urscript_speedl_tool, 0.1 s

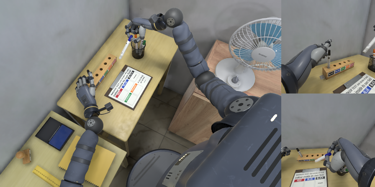R -27 635 581, -50 81 -29, -63 -11 76, 3, tips 19 33 107, 18 57 109, 6 45 63, -10 42 56, -22 42 51. L -191 758 416, 16 54 83, 69 54 -48, 0, tips 65 -96 79, 23 -69 99, 5 -72 105, -12 -67 99, -31 -60 85. Base. Camera 869, 3 90 44, 100 -4 0

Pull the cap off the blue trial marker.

speedl(in_tool([0.068, -0.024, 0.032, 0.11, 0.69, 0.09]), a=5) # right
rq_move(255) # right
set_thumb([0.000, 0.000, 0.000]) # right
set_index([0.000, 0.000, 0.000]) # right
set_middle([0.000, 0.000, 0.000]) # right
set_ring([0.000, 0.000, 0.000]) # right
set_little([0.000, 0.000, 0.000]) # right
speedl(in_tool([0.081, -0.010, 0.036, 0.00, 0.00, 0.00]), a=5) # left
rq_move(255) # left
set_thumb([0.000, 0.000, 0.000]) # left
set_index([0.000, 0.000, 0.000]) # left
set_middle([0.000, 0.000, 0.000]) # left
set_ring([0.000, 0.000, 0.000]) # left
set_little([0.000, 0.000, 0.000]) # left
set_base([0.000, 0.000, 0.00])
